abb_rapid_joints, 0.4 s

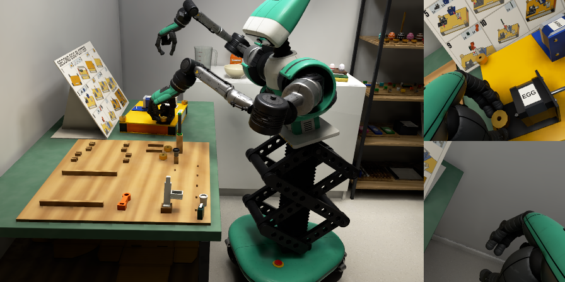R joints 135 86 -84 112 -102 96 -136, 481 -418 1054, 0 0 -100, 92 -39 0, 26, tips 15 26 124, 24 68 125, 7 67 125, -10 40 66, -22 39 59. L joints 101 49 -74 114 68 -72 56, 551 77 914, -4 -17 -99, -97 23 0, 21, tips 14 -27 125, 24 -64 125, 6 -62 124, -10 -41 58, -22 -41 53. Torso joints 139. Base. Camera 684 1410 1378, -21 -90 -38, -98 21 3
T_ROB_R: MoveAbsJ [134.8,86.0,-84.1,112.1,-102.3,96.4,-135.9], vmax, fine, tool0;
T_ROB_R: g_MoveTo 26.4;
T_ROB_R: Set_thumb [14.9,26.0,124.5];
T_ROB_R: Set_index [23.5,67.6,125.0];
T_ROB_R: Set_middle [6.7,67.2,125.2];
T_ROB_R: Set_ring [-9.7,40.2,65.8];
T_ROB_R: Set_little [-21.7,38.9,59.2];
T_ROB_L: MoveAbsJ [100.6,49.4,-74.4,114.4,68.2,-72.3,56.0], vmax, fine, tool0;
T_ROB_L: g_MoveTo 21.1;
T_ROB_L: Set_thumb [14.1,-26.9,124.8];
T_ROB_L: Set_index [23.6,-64.4,124.6];
T_ROB_L: Set_middle [5.9,-61.7,123.7];
T_ROB_L: Set_ring [-9.7,-41.2,58.1];
T_ROB_L: Set_little [-22.0,-41.2,52.8];
Set_torso [139.5];
Set_base [0.0,0.0,0.0];

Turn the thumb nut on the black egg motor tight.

T_ROB_R: MoveAbsJ [134.7,85.9,-84.2,112.2,-102.4,96.4,-135.7], vmax, fine, tool0;
T_ROB_R: Set_thumb [15.0,25.6,124.5];
T_ROB_R: Set_ring [-9.7,40.3,65.9];
T_ROB_R: Set_little [-21.5,38.9,59.3];
T_ROB_L: MoveAbsJ [104.7,38.7,-79.2,115.0,55.2,-97.5,100.6], vmax, fine, tool0;
T_ROB_L: g_MoveTo 16.8;
T_ROB_L: Set_thumb [15.6,-35.2,122.9];
T_ROB_L: Set_index [23.5,-64.9,125.6];
T_ROB_L: Set_middle [5.9,-63.1,125.6];
T_ROB_L: Set_ring [-9.7,-40.2,66.1];
T_ROB_L: Set_little [-20.9,-39.3,58.9];
Set_base [-0.1,0.0,0.0];
